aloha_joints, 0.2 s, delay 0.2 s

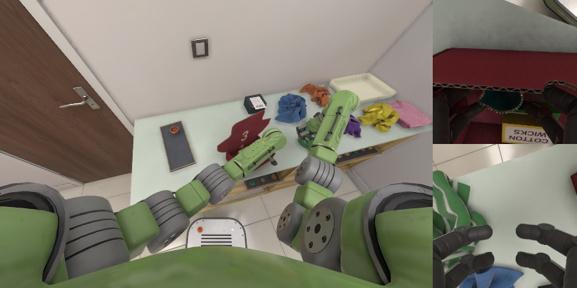R joints 32 12 62 34 50 -129 -75, 540 -467 145, 10 0 -99, 0 100 0, 24, tips 18 -21 131, 18 20 130, -18 20 130, -18 -21 131. L joints -51 31 30 29 22 -101 24, 480 -229 30, 19 2 -98, -52 85 -8, 50, tips 19 34 146, 18 -33 147, -18 -33 146, -18 33 146. Torso joints 727. Base. Head 0 57. Camera 104 -3 760, 54 0 -84, 0 -100 0
[-0.887, 0.539, 0.516, 0.508, 0.380, -1.757, 0.421, 0.40, 0.019, 0.034, 0.146, 0.018, -0.033, 0.147, -0.018, -0.033, 0.146, -0.018, 0.033, 0.146, 0.554, 0.212, 1.080, 0.592, 0.867, -2.255, -1.302, 0.19, 0.018, -0.021, 0.131, 0.018, 0.020, 0.130, -0.018, 0.020, 0.130, -0.018, -0.021, 0.131, 0.727, 0.000, 0.000, 0.000, 0.001, 1.001]

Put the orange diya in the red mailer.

[-0.887, 0.517, 0.571, 0.518, 0.408, -1.815, 0.441, 0.44, 0.019, 0.036, 0.146, 0.018, -0.036, 0.147, -0.018, -0.037, 0.146, -0.018, 0.036, 0.146, 0.554, 0.212, 1.080, 0.592, 0.867, -2.254, -1.303, 0.20, 0.018, -0.020, 0.131, 0.018, 0.019, 0.130, -0.018, 0.019, 0.130, -0.018, -0.021, 0.131, 0.727, 0.000, 0.000, 0.000, 0.000, 1.001]
